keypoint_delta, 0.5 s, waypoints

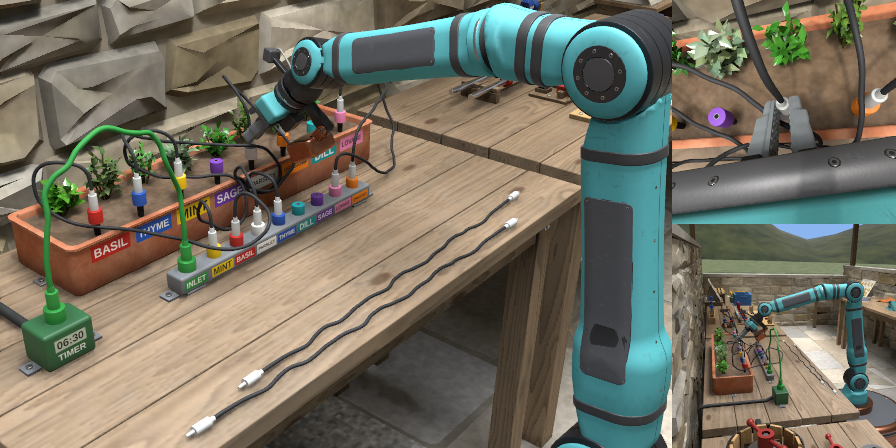R -149 575 1473, -57 72 39, 56 0 83, 12. Camera 1527, 0 46 89, 100 -1 0

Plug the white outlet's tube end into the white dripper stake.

R491522506516508504502508483
